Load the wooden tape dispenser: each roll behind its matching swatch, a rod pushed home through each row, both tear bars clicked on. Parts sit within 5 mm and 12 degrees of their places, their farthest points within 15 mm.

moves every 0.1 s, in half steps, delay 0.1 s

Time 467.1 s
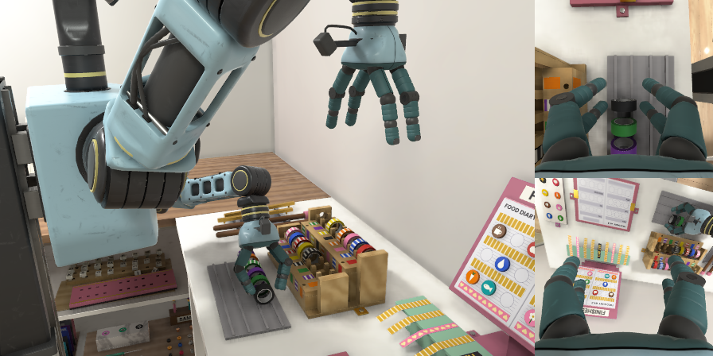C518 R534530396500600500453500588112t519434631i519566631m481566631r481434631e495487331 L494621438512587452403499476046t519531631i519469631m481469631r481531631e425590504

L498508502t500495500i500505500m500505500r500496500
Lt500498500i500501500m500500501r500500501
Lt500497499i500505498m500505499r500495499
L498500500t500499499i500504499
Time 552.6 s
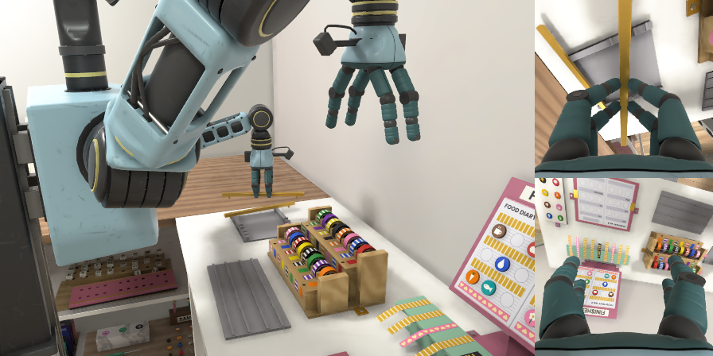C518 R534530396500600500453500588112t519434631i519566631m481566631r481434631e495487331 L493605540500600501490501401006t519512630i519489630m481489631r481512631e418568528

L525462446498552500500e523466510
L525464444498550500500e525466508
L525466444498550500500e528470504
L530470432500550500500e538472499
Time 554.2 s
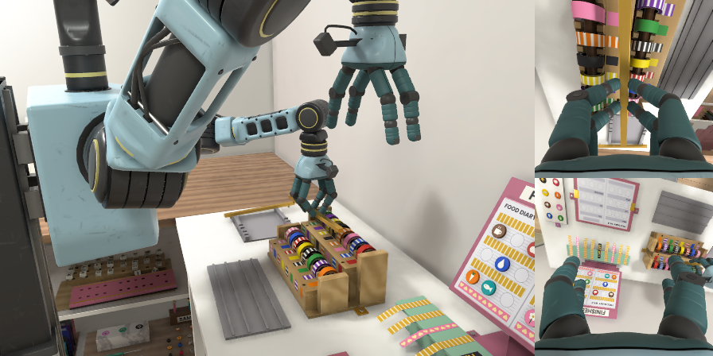C518 R534530396500600500453500588112t519434631i519566631m481566631r481434631e495487331 L524596478499600500407499463006t519512630i519489630m481489631r481512631e454556511

L520554450
L508544473
L501528490
hold
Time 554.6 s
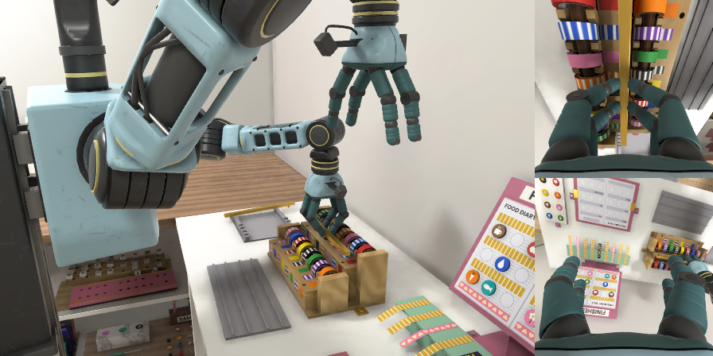C518 R534530396500600500453500588112t519434631i519566631m481566631r481434631e495487331 L528604470500600501404500471006t519512630i519489630m481489631r481512631e459557503

hold
hold
hold
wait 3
L496498502
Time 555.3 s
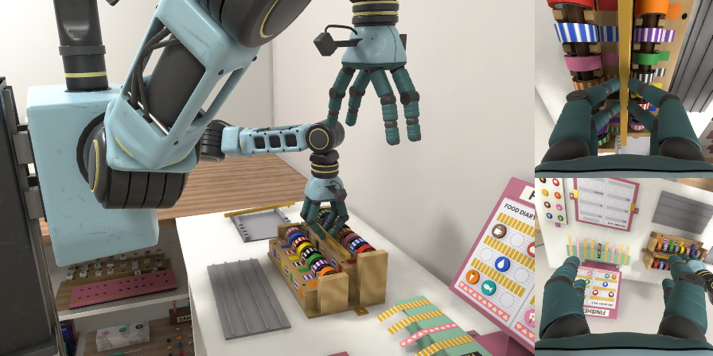C518 R534530396500600500453500588112t519434631i519566631m481566631r481434631e495487331 L528605470500600500404500471006t519512630i519489630m481489631r481512631e459558503

hold
hold
L496498502
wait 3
L498502502
L498506502500502500500
L498510502
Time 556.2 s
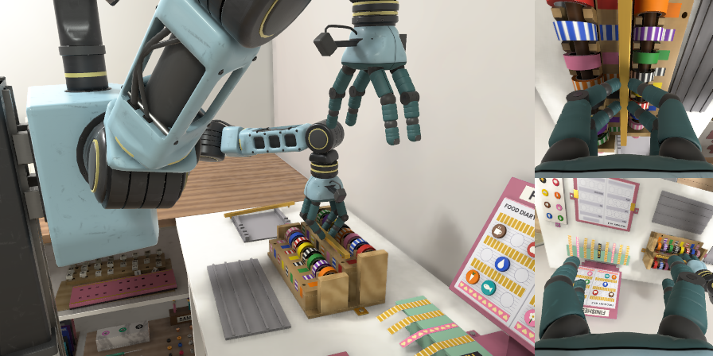C518 R534530396500600500453500588112t519434631i519566631m481566631r481434631e495487331 L528605470500600500404500471006t519512630i519489630m481489631r481512631e459558503

L496512502
L496514502498502500500
L496514502
L496514502
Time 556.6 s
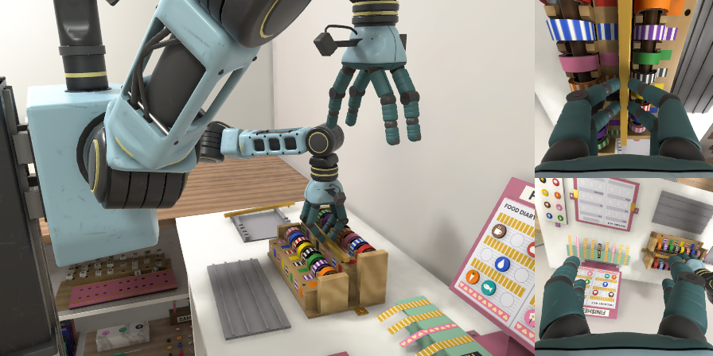C518 R534530396500600500453500588112t519434631i519566631m481566631r481434631e495487331 L528607470500600500404500472006t519512630i519489630m481489631r481512631e459559503

L498514502500500500500
L498516502
L496514502
L496512502
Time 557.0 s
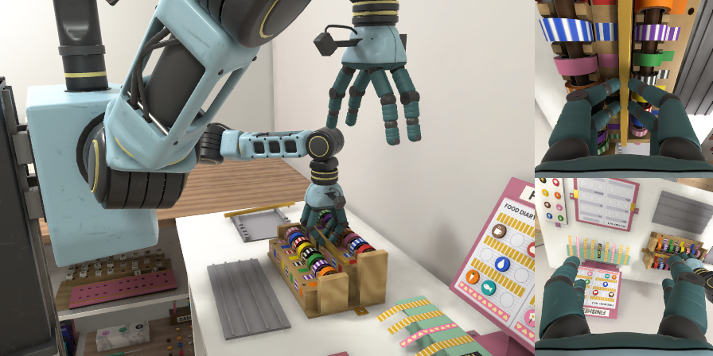C518 R534530396500600500453500588112t519434631i519566631m481566631r481434631e495487331 L528609470500600500404500472006t519512630i519489630m481490630r481512631e459560503

L498500502
hold
hold
hold
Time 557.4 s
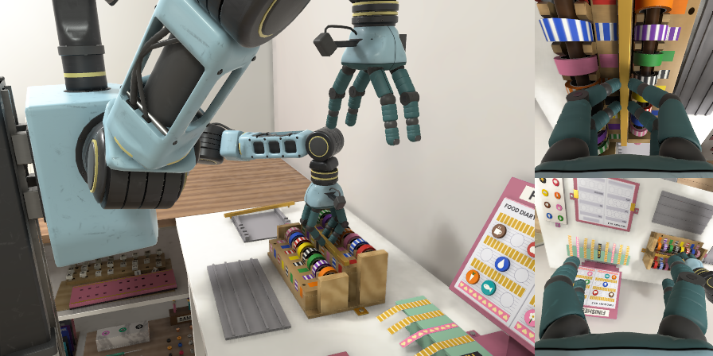C518 R534531396500600500453500588112t519434631i519566631m481566631r481434631e495487331 L528609470500600500404500472006t519512630i519489630m481490630r481512631e459560502

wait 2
L496498502t500488495i500520490m500520489r500479489
Lt500495498i500509496m500509496r500491496
Lt500501500i500499500m500499500r500501500
L496496502t500502500i500498500m500498500r500502500
L496488502500498500500
L496480502t500499500i500503499m500503499r500496499
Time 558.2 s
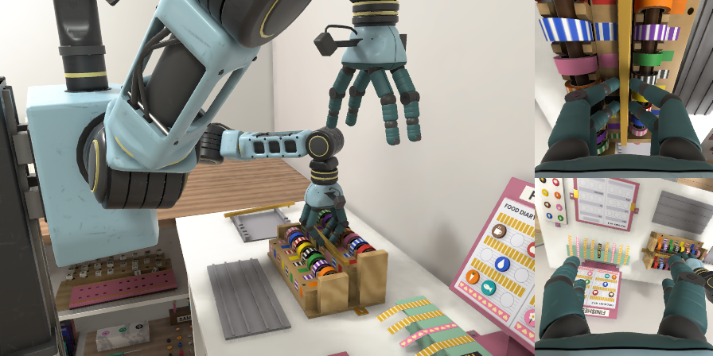C518 R534530396500600500453500588112t519434631i519566631m481566631r481434631e495487331 L528609470500600500404500472011t519514630i519487631m481487631r481514631e459560503

L498476502t500492498i500514495m500514495r500486495
L498478500t500487494i500522489m500522489r500478489
L498482500t500486493i500522488m500523488r500477488
L498486500t500504503i500494504m500495503r500505503
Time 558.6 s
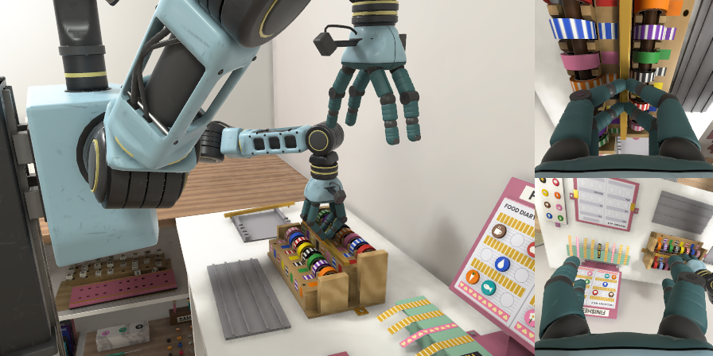C518 R534530396500600500453500588112t519434631i519566631m481566631r481434631e495487331 L528605470500600500404500471000t519508628i519496627m481495628r481506628e459559503

Lt500502503i500497504m500498503r500501503
Lt500501503m500499503
Lt500497501i500502502m500502501r500497501
Lt500495500m500504500r500496500
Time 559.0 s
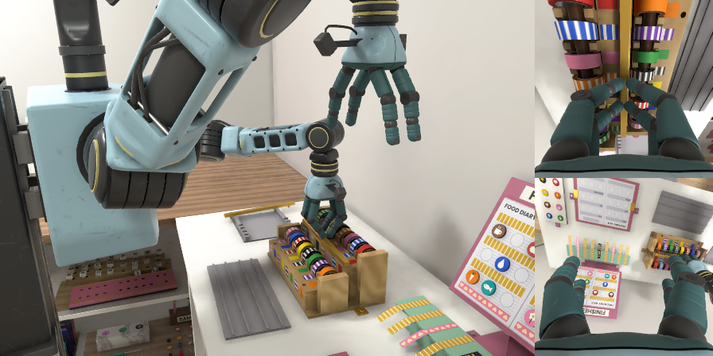C518 R534530396500600500453500588112t519434631i519566631m481566631r481434631e495487331 L528604470500600500404500471000t519510631i519493631m481493631r481508631e459558503

L498504500i500501500m500502500r500498500
L498510500t500492496i500511494m500512494r500488494
L496514502t500494497i500510495m500511495r500490495
L496516502t500497498i500507497m500507497r500493497
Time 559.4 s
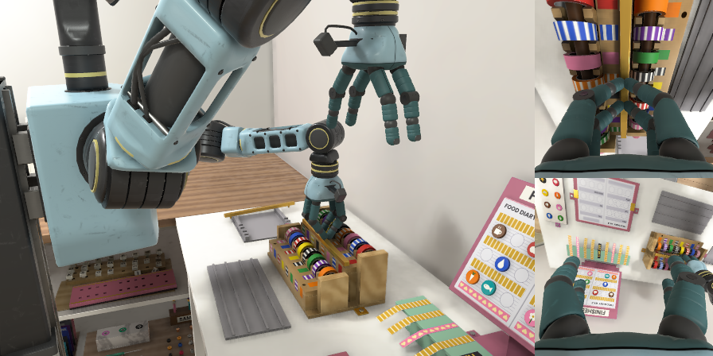C518 R534530396500600500453500588112t519434631i519566631m481566631r481434631e495487331 L528605470500600500404500472000t519506631i519494631m481494631r481506631e459559503

L496518502t500497499r500494498
L498520502
L498524502t500497499i500506498m500506498r500495498
L498524502
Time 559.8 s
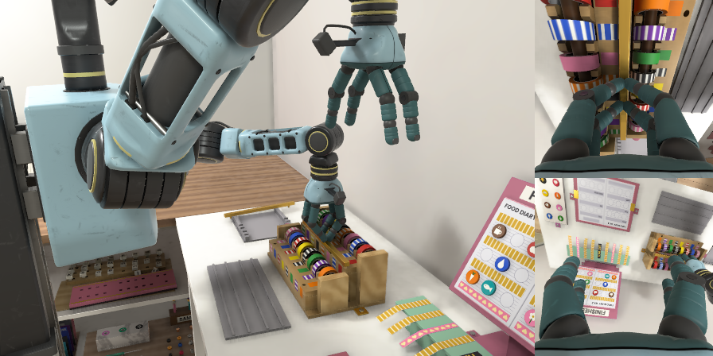C518 R534530396500600500453500588112t519434631i519566631m481566631r481434631e495487331 L528606470500600500404500472000t519507631i519494631m481493631r481505630e459559503

L498524502r500496499
Lt500493497i500512494m500512494r500490496
L498524502t500487493i500520488m500521488r500481490
Lt500483491i500526484m500526484r500476486
hold
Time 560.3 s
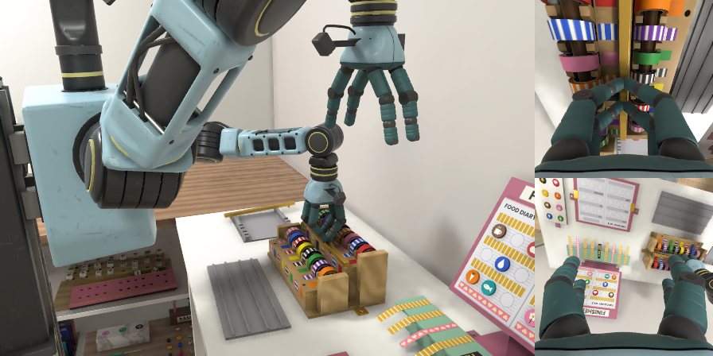C518 R534530396500600500453500588112t519434631i519566631m481566631r481434631e495487331 L528606470500600501404501471000t519506630i519494631m481494631r481505629e459559502

Lm500526484r500475486
L500500502500500500500
L500496502
L500486502498500502500
L495464510496496500500t500488493i500521488m500521488r500481490
L492436517496490498500t500500498i500504496m500504496r500497497
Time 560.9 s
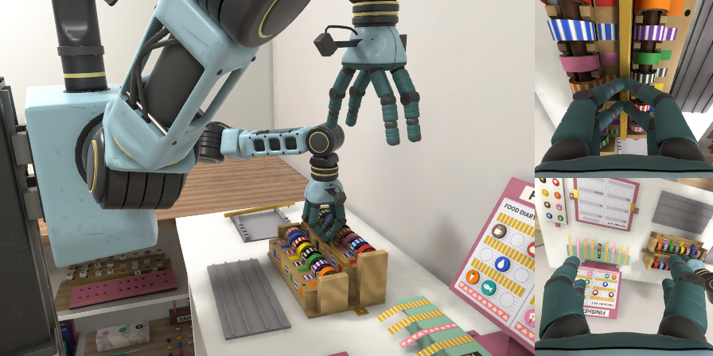C518 R534531396500600500453500588112t519434631i519566631m481566631r481434631e495487331 L528606470500600501404500472000t519506631i519495631m481495631r481505630e459559502

L485434535496478496500t500512500i500487500m500489500r500513501
L480454550497466494500t500514501i500483501m500485500r500516501
L474482568495456492500t500512501
L473496576495452490500
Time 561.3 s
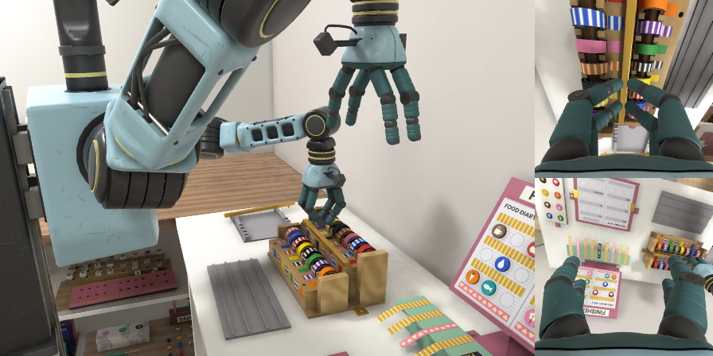C518 R534530396500600500453500588112t519434631i519566631m481566631r481434631e495487331 L527598474502600499407501463011t519515630i519488630m481488631r481512630e457557506

L471504580495450490500
L471506580495448490500
L469506578495448490500
L471506578495448490500e442510545
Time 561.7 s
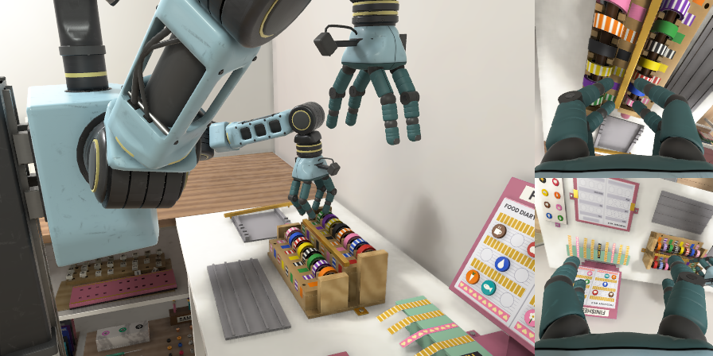C518 R534530396500600500453500588112t519434631i519566631m481566631r481434631e495487331 L523598486508600497420504440026t519521631i519479631m481479631r481521631e449560515

L471506578497448490500
L471504580497448490500
L471504580497448490500
L471504580495448490500
